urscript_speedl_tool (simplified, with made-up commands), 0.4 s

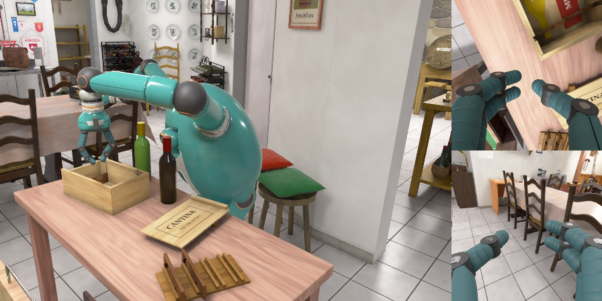R -795 435 2049, -96 12 -25, -27 -14 95, 45, tips 0 -31 145, 12 31 147, -12 30 147. L -378 393 1046, -1 100 0, 90 0 43, 13, tips 0 15 145, 12 -15 146, -12 -15 146. Base. Camera 1441, 1 33 95, 100 -3 0

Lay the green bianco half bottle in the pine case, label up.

right: speedl(in_tool([-0.029, -0.023, -0.117, 0.29, 0.09, 0.05]), a=5)
right: rq_move(164)
right: set_thumb([0.000, 0.000, 0.000])
right: set_index([0.000, 0.000, 0.000])
right: set_middle([0.000, 0.000, 0.000])
left: speedl(in_tool([0.000, 0.000, 0.000, 0.00, 0.00, 0.00]), a=5)
left: rq_move(229)
left: set_thumb([0.000, 0.000, 0.000])
left: set_index([0.000, 0.000, 0.000])
left: set_middle([0.000, 0.000, 0.000])
set_base([0.000, 0.000, 0.000])
